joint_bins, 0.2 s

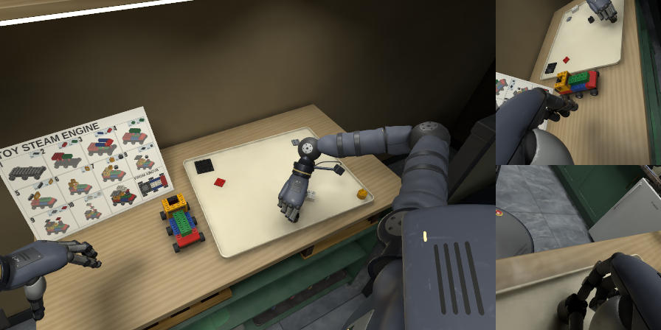R joints 50 94 -72 107 131 -66 -96, 336 -389 21, 0 7 -100, -3 100 7, 7, tips 17 31 107, 18 63 109, 6 43 74, -10 40 66, -22 39 59. L joints 87 23 -53 56 101 -100 -57, 614 131 254, 0 0 -100, 8 100 0, 96, tips 15 12 123, 21 -106 124, 4 -106 125, -13 -107 122, -28 -104 102. Torso joints 635. Base. Camera 216 192 818, 32 -63 -71, -89 -46 2

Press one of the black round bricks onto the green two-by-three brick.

128 128 128 128 128 128 128 0 129 129 126 128 127 125 128 128 126 128 128 126 129 128 126 128 128 128 128 128 128 128 255 128 128 128 128 128 128 128 128 128 128 128 128 128 128 128 128 128 128 128
